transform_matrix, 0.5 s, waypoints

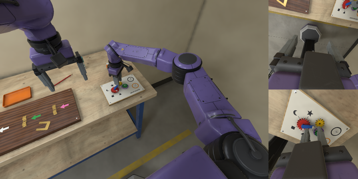R 631 -204 65, 0 0 -100, 68 -74 0, 26. L 478 14 312, 0 0 -100, 0 -100 0, 94. Camera 118 -37 612, 57 -31 -76, -48 -88 0
right matrix: 0.736 0.677 0.003 0.631 0.677 -0.736 0.002 -0.204 0.004 0.000 -1.000 0.065; gripper: 0.026
left matrix: 1.000 -0.001 0.000 0.478 -0.001 -1.000 0.000 0.014 0.000 0.000 -1.000 0.312; gripper: 0.094

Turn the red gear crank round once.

right matrix: 0.736 0.677 0.003 0.631 0.677 -0.736 0.002 -0.204 0.003 0.000 -1.000 0.047
